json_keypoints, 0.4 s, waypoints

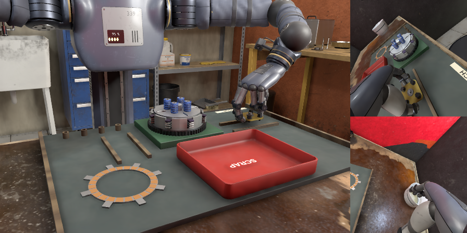R 461 -345 297, 0 0 -100, 92 -39 0, 96, tips 15 -12 123, 21 106 124, 4 106 125, -13 107 122, -28 104 102. L 474 233 39, 0 -1 -100, -6 100 -1, 47, tips 15 -15 125, 24 -77 125, 6 -77 125, -10 -44 56, -22 -42 50. Camera 1061 -232 268, -87 38 -31, 40 92 2
{"right": {"points": [461.3, -345.5, 416.7, 407.9, -323.0, 296.7, 515.0, -367.8, 296.8], "thumb": [15.0, -12.0, 123.1], "index": [21.1, 105.6, 124.2], "middle": [4.0, 106.3, 125.3], "ring": [-12.5, 106.7, 121.6], "little": [-28.1, 104.4, 102.2]}, "left": {"points": [474.1, 234.6, 158.6, 471.8, 266.7, 38.2, 476.2, 199.7, 39.0], "thumb": [14.8, -14.7, 124.5], "index": [23.7, -77.0, 125.3], "middle": [6.4, -76.8, 125.2], "ring": [-10.1, -43.5, 55.7], "little": [-21.9, -42.1, 50.5]}}

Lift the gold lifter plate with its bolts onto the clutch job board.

{"right": {"points": [461.0, -345.5, 416.8, 407.6, -323.1, 296.7, 514.6, -367.8, 296.9]}, "left": {"points": [474.9, 233.4, 155.9, 473.2, 258.4, 35.7, 476.6, 206.1, 36.2], "thumb": [15.9, -29.9, 122.4], "index": [23.5, -69.5, 124.4], "middle": [6.1, -68.8, 123.3], "ring": [-10.3, -42.9, 55.9], "little": [-21.4, -41.7, 50.8]}}
